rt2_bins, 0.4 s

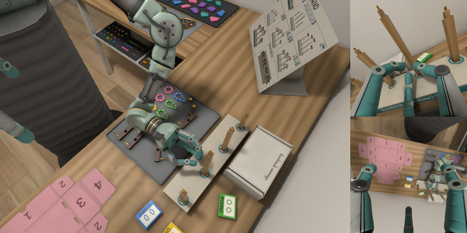R 452 23 436, 0 0 -100, 0 100 0, 142, tips 0 -82 147, 71 41 147, -71 41 147. L 576 339 86, 92 38 -6, 38 -93 1, 18, tips 0 19 144, 14 -9 143, -14 -8 144. Base. Camera 742 191 690, -46 23 -86, 50 87 -3

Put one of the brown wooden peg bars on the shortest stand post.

0 128 128 128 128 128 128 0 128 128 128 128 128 128 128 128 128 123 126 127 79 140 154 199 128 128 128 128 128 128 128 128 128 128 128 128
